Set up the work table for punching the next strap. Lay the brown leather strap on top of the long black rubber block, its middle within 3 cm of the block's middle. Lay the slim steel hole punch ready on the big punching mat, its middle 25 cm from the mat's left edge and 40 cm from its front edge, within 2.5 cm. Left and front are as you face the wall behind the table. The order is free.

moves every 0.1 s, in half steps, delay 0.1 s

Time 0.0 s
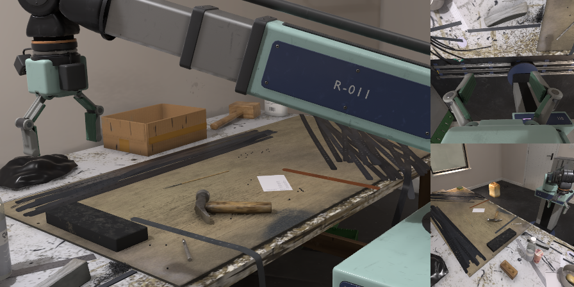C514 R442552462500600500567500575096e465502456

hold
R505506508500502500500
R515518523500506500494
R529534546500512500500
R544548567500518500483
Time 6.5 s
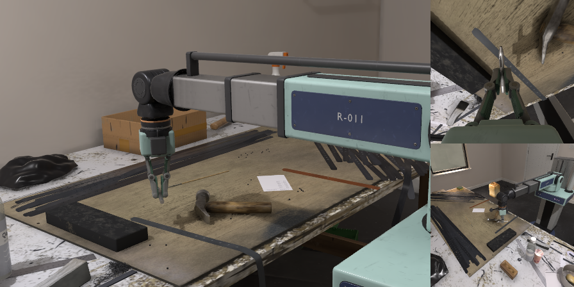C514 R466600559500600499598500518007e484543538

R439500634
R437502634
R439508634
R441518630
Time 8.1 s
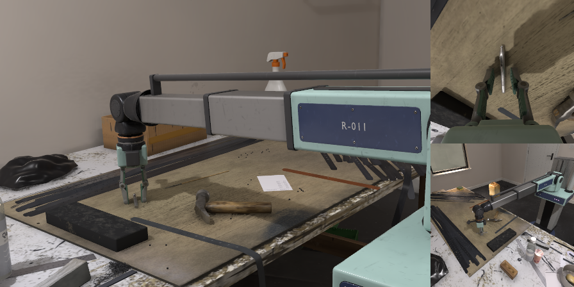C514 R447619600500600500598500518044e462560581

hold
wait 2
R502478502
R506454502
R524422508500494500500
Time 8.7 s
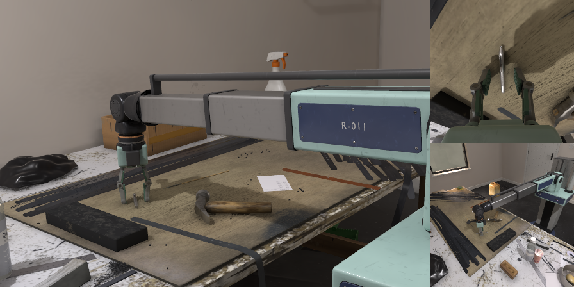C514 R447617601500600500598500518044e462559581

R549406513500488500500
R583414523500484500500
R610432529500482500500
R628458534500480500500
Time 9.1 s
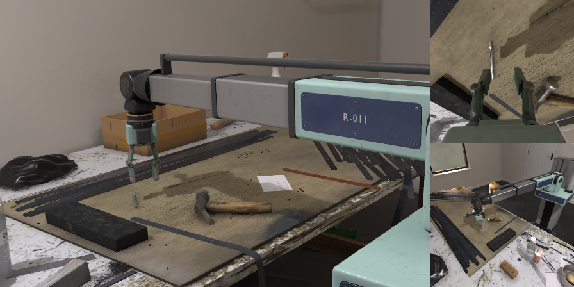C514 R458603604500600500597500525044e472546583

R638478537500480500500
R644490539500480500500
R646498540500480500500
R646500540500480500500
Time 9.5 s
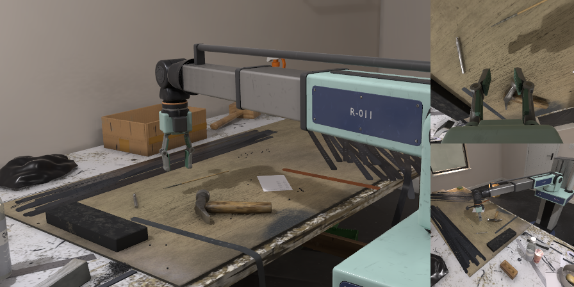C514 R477600609499600500594501534044e487543587

R646500540500478498500
R646500540500480498500
R646500540500480498500
R646500540500480500500
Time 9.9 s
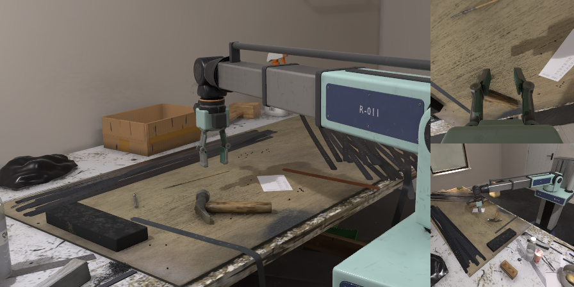C514 R503600616500600500589500546044e513543593

R646500540500480500500
R646500542500480500500
R646500542500480498500
R646500540500480498500
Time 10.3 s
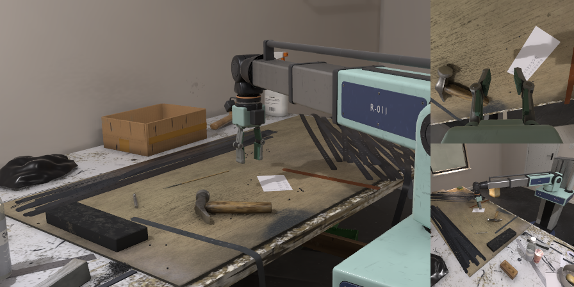C514 R526600622499600500583501555044e533543598

R646500540500480498500
R646500540500480500500
R646502540500480500500
R644510539500480500500
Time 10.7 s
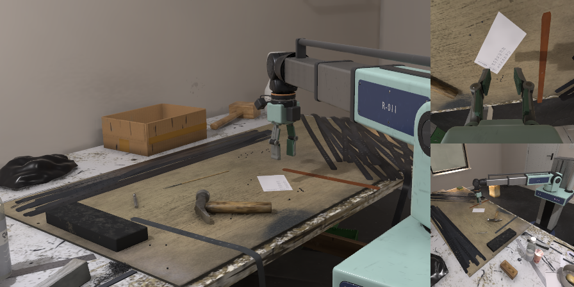C514 R546600628500600499578501563044e548543603

R640522539502480500500
R626548534502480500500
R606570529500480498500
R571580519500486498500
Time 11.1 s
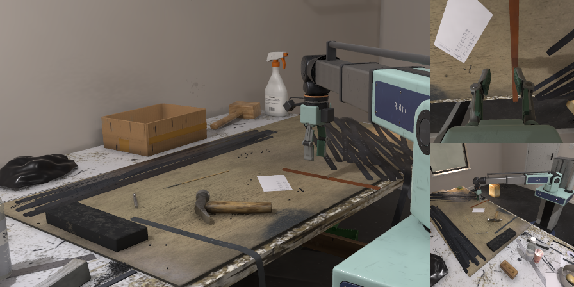C514 R567605633499600500570501571044e568546608

R539574511
R516550503
R506528500
hold
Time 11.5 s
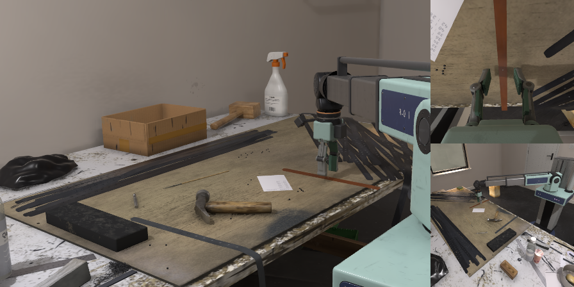C514 R574616635500600500567500575044e575557610

hold
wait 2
R500508500
R502514500
R502518500
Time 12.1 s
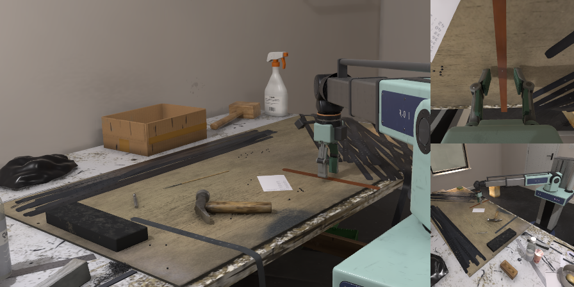C514 R574616635500600500567500575044e575558610

R502516500500500500496
R502514498
R502510498
hold
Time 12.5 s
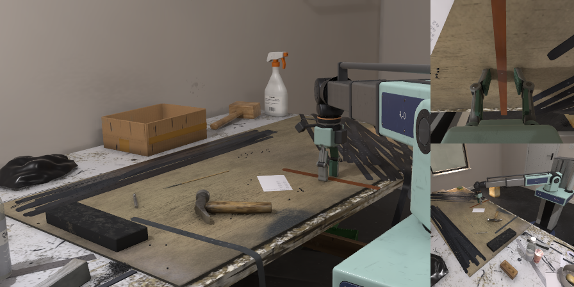C514 R575619635500600500567500575041e576559610

R500508500500500500497
R500508500500500500490
R500508500500500500490
R500510500500500500490
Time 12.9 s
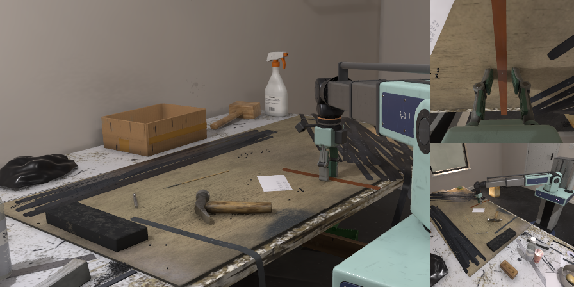C514 R574618635500600500567500575030e576559610

R500510500500500500490
R500510500500500500490
hold
hold
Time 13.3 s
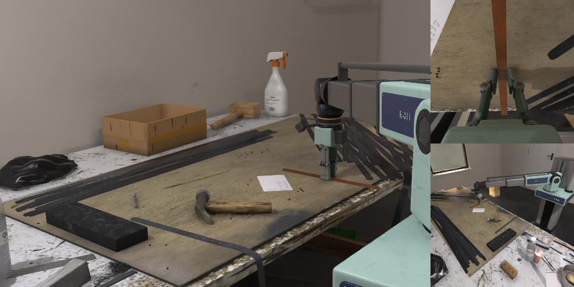C514 R574618635500600500567500575019e576559610

hold
R502500502
R502484502
R502454502500500500494
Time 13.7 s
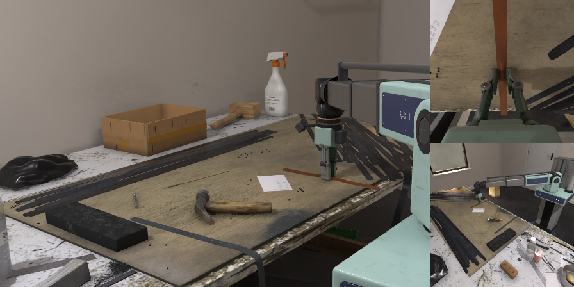C514 R574618635500600500567500575016e576559610

R500418500
R496390498
R492376495
R483380491
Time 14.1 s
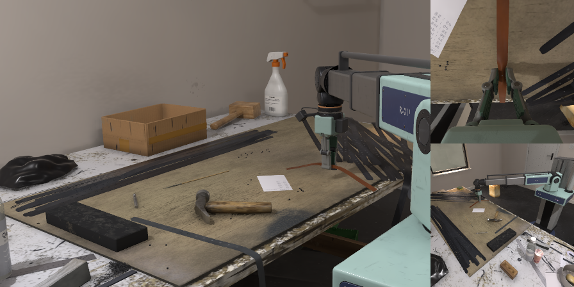C514 R575608635500600500567500575014e576550610

R473398484
R471426482498500500508
R479458487
hold
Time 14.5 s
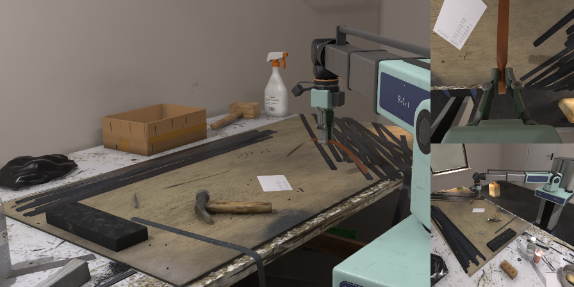C514 R571591633500600500567500575013e573535608

hold
hold
hold
hold
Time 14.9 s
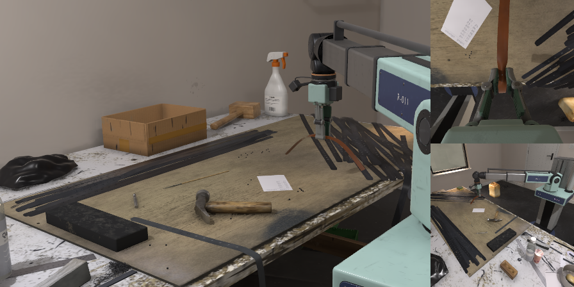C514 R570589632500600500567500575014e572533608

hold
hold
hold
R483490491
R463482480
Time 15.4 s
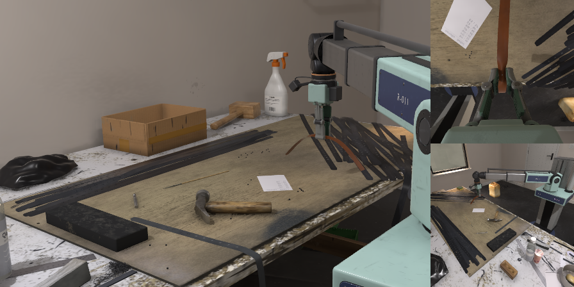C514 R569589632500600500567500575014e571533607

R432472462
R409468448500502500500
R390472439
R380478432
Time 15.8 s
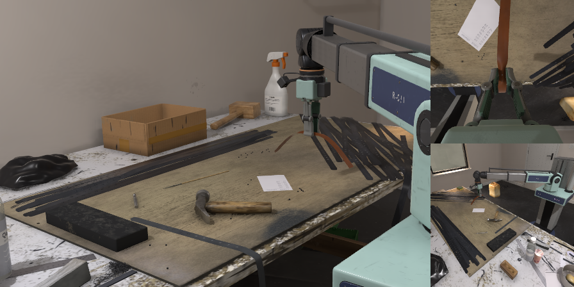C514 R559585626500600500567500574014e564530603

R376486430
R374492428
R374496428
R372498428
